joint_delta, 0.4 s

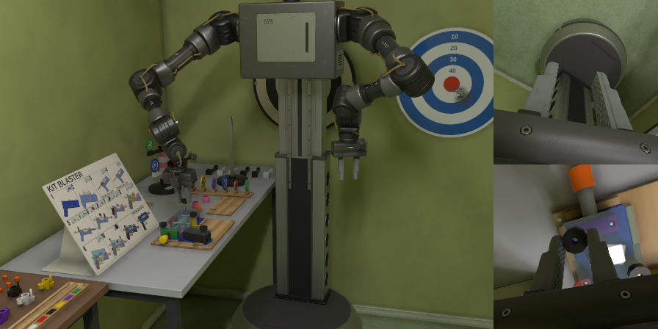R joints 52 38 -92 82 -71 -15 -47, 376 -313 88, -26 0 -97, 3 100 0, 25. L joints 67 34 -124 133 -66 -45 29, 250 250 181, 0 0 -100, 42 -91 0, 37. Torso joints 932. Base. Camera 2123 557 716, -91 -33 -25, -33 94 -3

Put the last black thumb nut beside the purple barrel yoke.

R497499500496504498497490 B500500500
